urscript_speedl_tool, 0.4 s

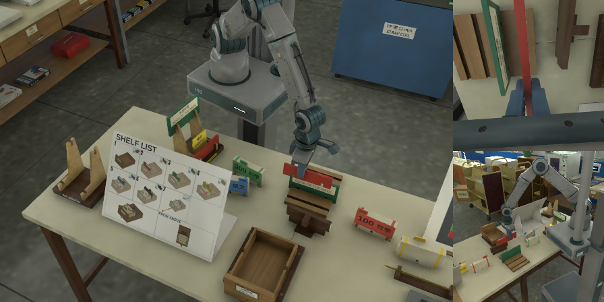R 224 1013 957, 0 100 -1, -44 0 -90, 8. Base. Camera 1930, -1 69 72, 100 2 0

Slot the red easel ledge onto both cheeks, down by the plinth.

speedl(in_tool([-0.131, 0.056, -0.193, 0.00, 0.00, 0.00]), a=5)
rq_move(255)
set_base([0.000, 0.000, 0.000])
